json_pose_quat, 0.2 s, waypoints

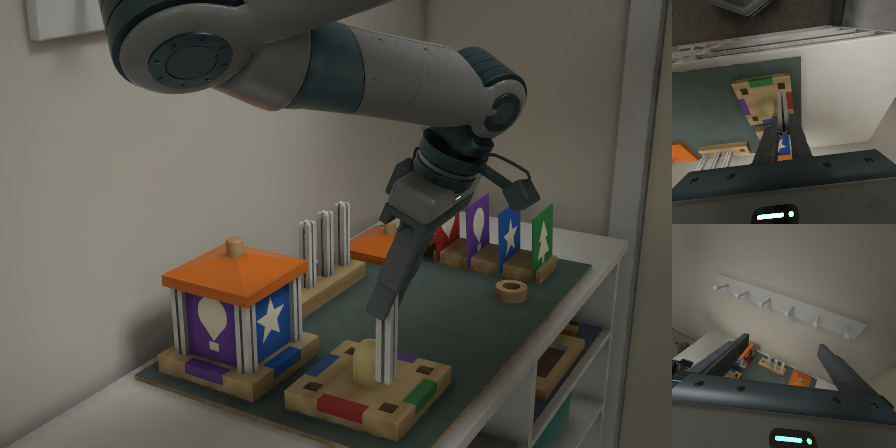R 550 -36 623, 65 58 -50, 66 -75 0, 128. L 383 318 165, 35 15 -93, -40 92 0, 17. Camera -307 895 577, 76 -56 -34, -60 -80 -1
{"right": {"position": [0.550, -0.036, 0.623], "rotation": [0.178, -0.810, -0.307, -0.467], "gripper": 0.128}, "left": {"position": [0.383, 0.318, 0.165], "rotation": [0.189, -0.200, 0.961, 0.041], "gripper": 0.017}}

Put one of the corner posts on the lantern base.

{"right": {"rotation": [0.178, -0.810, -0.306, -0.468]}, "left": {"position": [0.380, 0.319, 0.145], "rotation": [0.188, -0.200, 0.961, 0.041], "gripper": 0.001}}
